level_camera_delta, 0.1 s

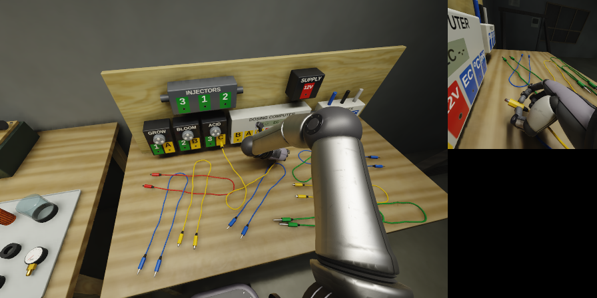R 227 562 491, 24 75 62, 93 0 -36, 2, tips 14 27 90, 18 47 92, 5 37 54, -9 36 48. Base. Head -12 48. Camera 601, 0 74 67, 100 0 0

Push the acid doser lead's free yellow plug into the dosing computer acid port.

R500476456510490498498t501513494i500488492m500501499r500500499
